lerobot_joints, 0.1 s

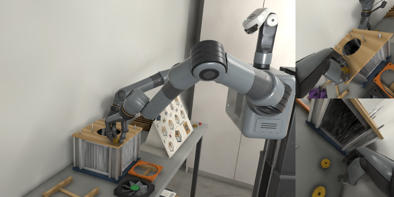R joints 65 56 -83 62 123 -43 -67, 671 -308 46, 8 -11 -99, 42 90 -7, 43, tips 17 17 124, 26 77 125, 6 77 124, -13 40 67. L joints 112 50 -127 109 58 -19 71, 602 26 196, 0 0 -100, -81 59 0, 20, tips 18 -28 123, 25 -64 125, 6 -66 124, -13 -42 57. Torso joints 746. Base. Camera 502 1084 697, -1 -96 -29, -100 0 6
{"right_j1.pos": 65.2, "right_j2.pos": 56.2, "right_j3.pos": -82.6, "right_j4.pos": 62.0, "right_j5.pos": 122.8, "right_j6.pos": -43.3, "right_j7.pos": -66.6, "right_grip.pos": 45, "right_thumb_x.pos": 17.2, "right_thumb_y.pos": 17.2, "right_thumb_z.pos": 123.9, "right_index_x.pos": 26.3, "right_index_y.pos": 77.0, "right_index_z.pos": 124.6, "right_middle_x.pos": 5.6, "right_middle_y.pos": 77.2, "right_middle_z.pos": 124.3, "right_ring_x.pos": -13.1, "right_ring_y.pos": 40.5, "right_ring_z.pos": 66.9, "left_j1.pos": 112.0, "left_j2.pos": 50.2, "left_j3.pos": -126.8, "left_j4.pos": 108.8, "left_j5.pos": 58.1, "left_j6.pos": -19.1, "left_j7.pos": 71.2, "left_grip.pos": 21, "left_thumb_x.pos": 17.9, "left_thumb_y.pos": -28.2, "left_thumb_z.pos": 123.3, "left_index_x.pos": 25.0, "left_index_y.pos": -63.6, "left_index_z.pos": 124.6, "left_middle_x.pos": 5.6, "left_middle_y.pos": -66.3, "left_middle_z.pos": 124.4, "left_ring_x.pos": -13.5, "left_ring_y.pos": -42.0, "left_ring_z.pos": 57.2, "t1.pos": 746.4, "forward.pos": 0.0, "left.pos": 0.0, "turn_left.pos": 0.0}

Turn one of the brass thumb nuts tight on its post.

{"right_j1.pos": 65.3, "right_j2.pos": 56.3, "right_j3.pos": -82.6, "right_j4.pos": 62.1, "right_j5.pos": 122.8, "right_j6.pos": -43.3, "right_j7.pos": -66.6, "right_grip.pos": 46, "right_thumb_x.pos": 17.3, "right_thumb_y.pos": 16.9, "right_thumb_z.pos": 123.9, "right_index_x.pos": 26.5, "right_index_y.pos": 76.9, "right_index_z.pos": 125.1, "right_middle_x.pos": 5.6, "right_middle_y.pos": 76.7, "right_middle_z.pos": 124.5, "right_ring_x.pos": -13.2, "right_ring_y.pos": 40.6, "right_ring_z.pos": 66.7, "left_j1.pos": 112.3, "left_j2.pos": 50.1, "left_j3.pos": -127.0, "left_j4.pos": 108.3, "left_j5.pos": 59.1, "left_j6.pos": -19.1, "left_j7.pos": 71.1, "left_grip.pos": 6, "left_thumb_x.pos": 16.8, "left_thumb_y.pos": -36.2, "left_thumb_z.pos": 121.3, "left_index_x.pos": 25.0, "left_index_y.pos": -58.6, "left_index_z.pos": 123.6, "left_middle_x.pos": 5.6, "left_middle_y.pos": -61.8, "left_middle_z.pos": 123.1, "left_ring_x.pos": -13.5, "left_ring_y.pos": -43.1, "left_ring_z.pos": 56.2, "t1.pos": 746.3, "forward.pos": 0.1, "left.pos": 0.0, "turn_left.pos": 0.0}
